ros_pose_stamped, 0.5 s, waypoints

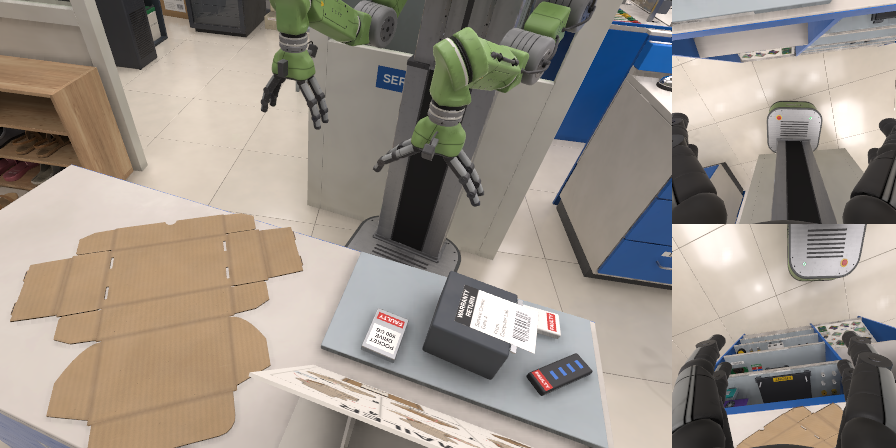R 374 -263 124, 0 0 -100, 0 100 0, 126, tips 18 -74 147, 18 74 147, -18 74 147, -18 -74 147. L 448 97 99, 0 0 -100, 0 -100 0, 126, tips 18 101 127, 18 -102 129, -18 -102 129, -18 102 129. Base. Camera 1109 204 573, -67 -30 -68, -46 88 6
right_pose: {position: {x: 0.3736, y: -0.2632, z: 0.1238}, orientation: {x: 0.000, y: 1.000, z: -0.001, w: 0.000}}
right_gripper: {position: 0.1261}
right_thumb: {thumb_x: 0.0184, thumb_y: -0.0738, thumb_z: 0.1467}
right_index: {index_x: 0.0184, index_y: 0.0736, index_z: 0.1467}
right_middle: {middle_x: -0.0184, middle_y: 0.0736, middle_z: 0.1467}
right_ring: {ring_x: -0.0184, ring_y: -0.0736, ring_z: 0.1467}
left_pose: {position: {x: 0.4479, y: 0.0973, z: 0.0990}, orientation: {x: 1.000, y: 0.000, z: 0.000, w: 0.001}}
left_gripper: {position: 0.1261}
left_thumb: {thumb_x: 0.0184, thumb_y: 0.1012, thumb_z: 0.1272}
left_index: {index_x: 0.0184, index_y: -0.1021, index_z: 0.1287}
left_middle: {middle_x: -0.0184, middle_y: -0.1021, middle_z: 0.1287}
left_ring: {ring_x: -0.0184, ring_y: 0.1021, ring_z: 0.1287}
base: {forward: 0.0000, left: 0.0000, turn_left: 0.000}

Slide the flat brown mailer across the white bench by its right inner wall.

right_pose: {position: {x: 0.3744, y: -0.2644, z: 0.1230}, orientation: {x: 0.000, y: 1.000, z: 0.000, w: -0.001}}
left_pose: {position: {x: 0.4487, y: 0.0960, z: 0.0988}, orientation: {x: 1.000, y: 0.000, z: -0.001, w: 0.000}}
left_thumb: {thumb_x: 0.0184, thumb_y: 0.1013, thumb_z: 0.1271}
left_index: {index_x: 0.0184, index_y: -0.1026, index_z: 0.1290}
left_middle: {middle_x: -0.0184, middle_y: -0.1026, middle_z: 0.1290}
left_ring: {ring_x: -0.0184, ring_y: 0.1026, ring_z: 0.1290}
base: {forward: 0.0422, left: -0.1068, turn_left: 0.169}
